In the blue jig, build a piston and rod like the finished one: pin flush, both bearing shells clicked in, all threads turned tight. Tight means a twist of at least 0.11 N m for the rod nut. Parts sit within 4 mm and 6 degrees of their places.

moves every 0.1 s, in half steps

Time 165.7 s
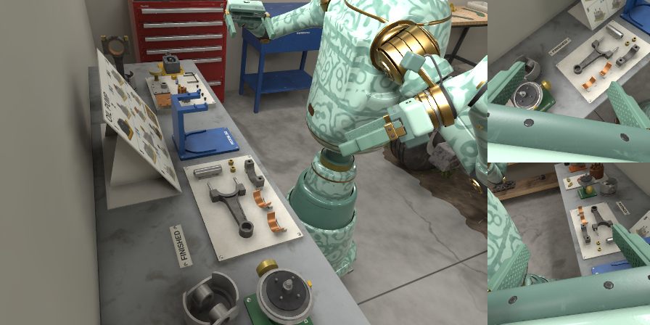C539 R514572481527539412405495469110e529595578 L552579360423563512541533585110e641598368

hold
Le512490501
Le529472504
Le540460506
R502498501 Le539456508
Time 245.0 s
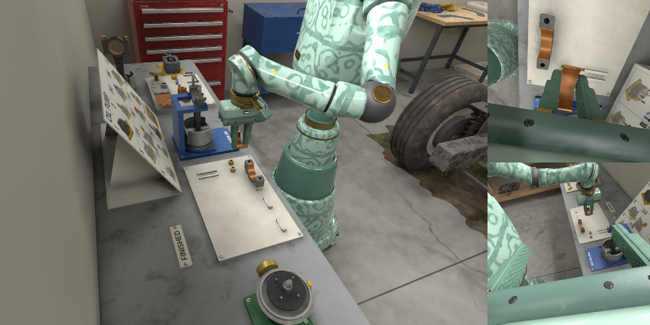C539 R500542521527539412405495469110e519556624 L507623417500600500406500465020e577578401

L457456594e426496518
L457456594502498501500e422492523
L455454596e421490527
L457454594502498501500e418484532
L458454593e417480536
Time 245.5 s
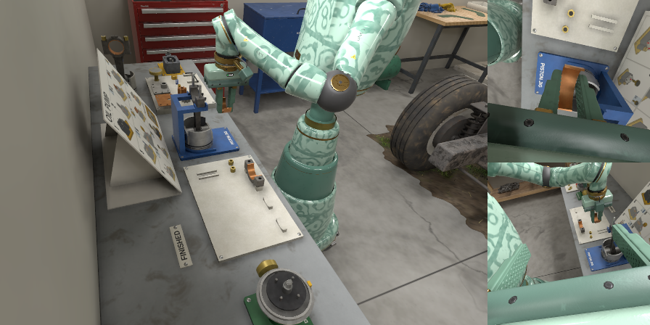C539 R500542521527539412405495469110e519556624 L495612442500600500407500464020e556575407

L456456592501498498500
L443468575e419468540
L434480554502498501500e434474544
L442492525e457490538
L460500508e477500528
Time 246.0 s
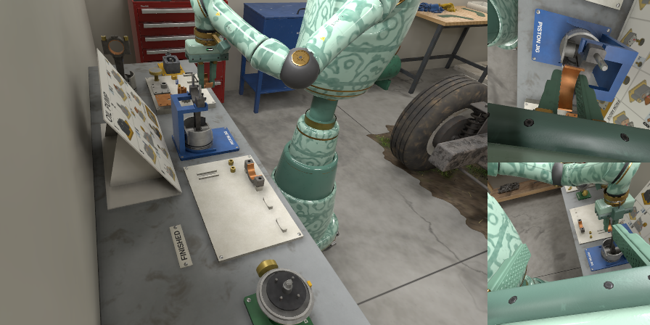C539 R500542521527539412405495469110e519556624 L480605459500600500407501463020e537569418

L480504498e492504514
Le498502506
hold
hold
L495510494497500498500
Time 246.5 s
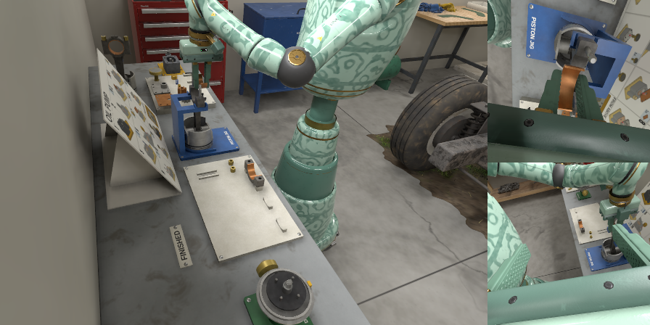C539 R500542521527539412405495469110e519556624 L478605459500600501407500463020e536569420

L487524488495502496500
L485532489
L490534493497502500500
L496532495
L501524498498500499510
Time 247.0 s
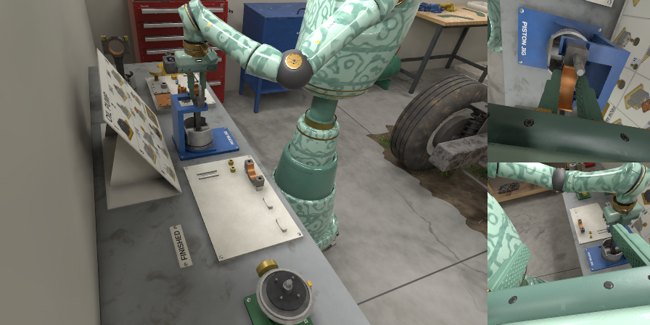C539 R500542521527539412405495469110e519556624 L475613457501600498407501464021e536572424

L502512501498500499507
L500502500500500500500
L498492503503502502500
L499484504506502502500
L499486504
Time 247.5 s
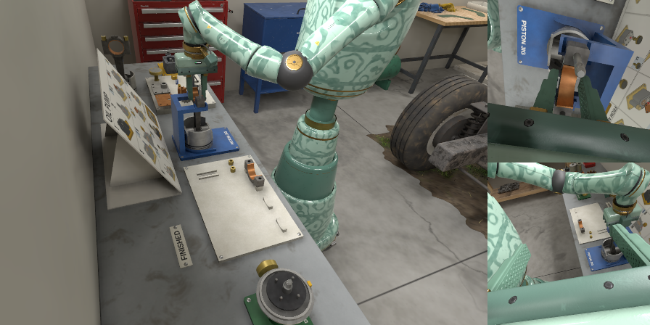C539 R500542521527539412405495469110e519556624 L475613457501600499406501465028e536573424

L500494503502500501500
hold
L500500500500500500472
hold
hold
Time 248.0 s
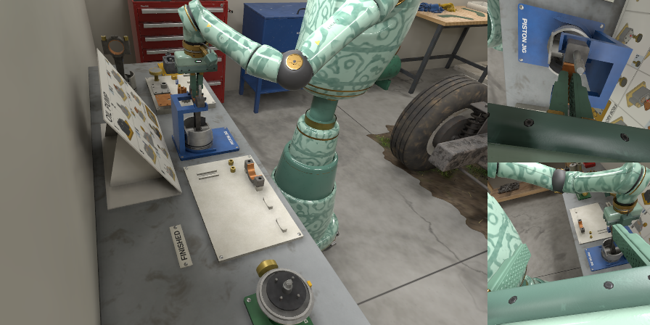C539 R500542521527539412405495469110e519556624 L474613458501600500406501465000e536573424

hold
Le502508504
L503506500
L503514500
L500516500
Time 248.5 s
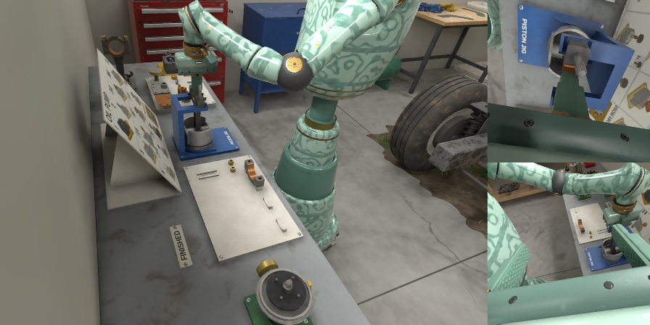C539 R500542521527539412405495469110e519556624 L475614458501600500406501465000e536574425

L500518500
L501524498
L501528498
hold
L501526498
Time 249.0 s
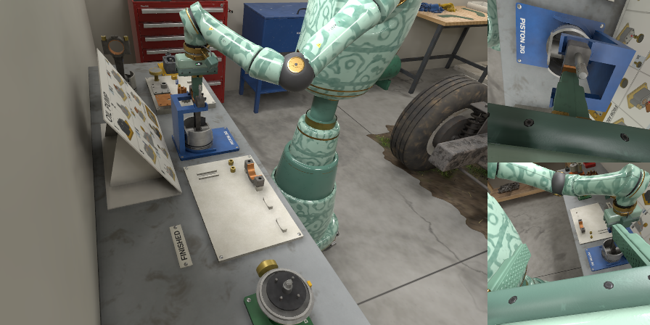C539 R501542521527539412405494469110e519556624 L474615458500600500406500465000e537575425

L501512498
L501496498
L500482500
L500472500
L503478500
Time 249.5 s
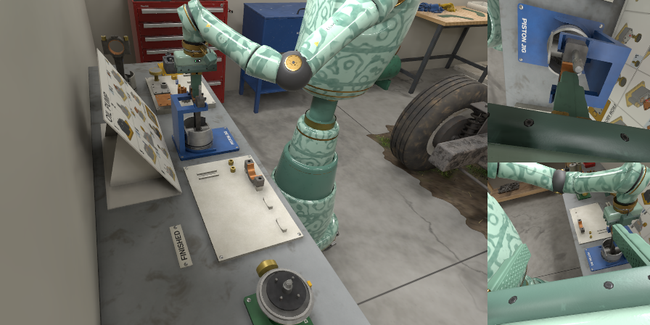C539 R500542521527539412405495469110e519556624 L474612458501600500406501465000e535573424

hold
L500498500
hold
hold
hold
